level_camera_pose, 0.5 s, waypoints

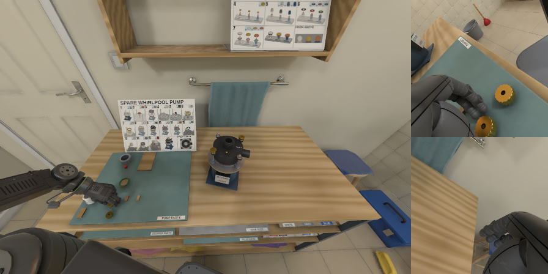R 478 232 147, 0 100 0, 31 0 95, 81, tips 13 -10 103, 18 89 104, 3 90 105, -11 90 102, -24 88 86. L -399 590 241, 0 100 0, -100 0 6, 35, tips 13 -16 105, 20 -63 105, 5 -63 105, -9 -34 56, -18 -33 50. Base. Head 18 42. Camera 615, 0 67 74, 100 0 0
R620558287500600500531500595081t500500500i500500500m500500500r500500500l500500500 L400648310500600500400500506035t500500500i500500500m500500500r500500500l500500500 B500500500 E500500

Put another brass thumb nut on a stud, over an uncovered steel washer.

L400648310500600500400500506025t500494500i500506500m500505500r500499499l499500499
